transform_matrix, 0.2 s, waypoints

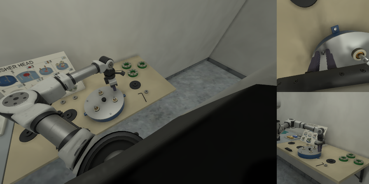R 725 -86 64, 0 1 -100, -100 3 0, 18. Base. Camera 236 -35 603, 54 -29 -79, -47 -88 0
matrix: -0.032 -0.999 -0.003 0.725 -0.999 0.032 0.006 -0.086 -0.006 0.003 -1.000 0.064; gripper: 0.018
base: 0.000 0.000 0.000

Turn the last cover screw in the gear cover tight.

matrix: 0.441 -0.898 -0.006 0.725 -0.898 -0.441 0.004 -0.086 -0.006 0.003 -1.000 0.064
